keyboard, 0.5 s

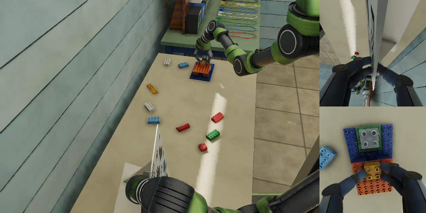R 234 905 1400, 5 100 -2, 95 -6 -31, 26, tips 0 -21 144, 12 22 146, -12 22 146. L -51 655 391, 7 82 57, -99 -3 17, 0, tips 0 7 145, 12 -9 146, -12 -6 146. Base. Camera 1724, -3 67 74, 100 4 0

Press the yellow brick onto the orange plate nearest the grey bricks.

R> d3 x15
